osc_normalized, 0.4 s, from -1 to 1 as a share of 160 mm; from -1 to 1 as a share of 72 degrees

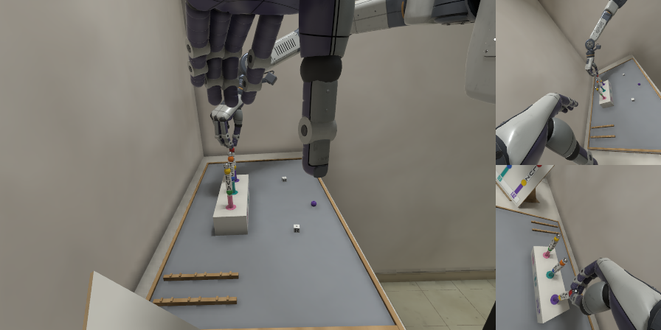R 561 -339 188, -1 -1 -100, 72 70 -1, 3, tips 15 37 124, 24 56 125, 7 55 125, -10 41 58, -21 41 52. L 479 151 363, 11 -23 -97, -40 88 -26, 96, tips 15 12 123, 21 -106 124, 4 -106 125, -13 -107 122, -28 -104 102. Base. Camera 493 349 408, 3 -92 -39, -100 -1 -7

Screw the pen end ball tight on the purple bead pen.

[-0.003, 0.006, -0.001, 0.006, 0.001, -0.327, 1.00, 0.000, 0.000, 0.000, 0.000, 0.000, 0.000, 0.000, 0.000, 0.000, -0.003, 0.009, -0.009, -0.003, 0.008, -0.006, 0.000, 0.000, 0.000, 0.000, 0.000, 0.000, -1.00, 0.000, 0.000, 0.000, 0.000, 0.000, 0.000, 0.000, 0.000, 0.000, 0.000, 0.000, 0.000, 0.000, 0.000, 0.000, 0.000, 0.000, 0.000]
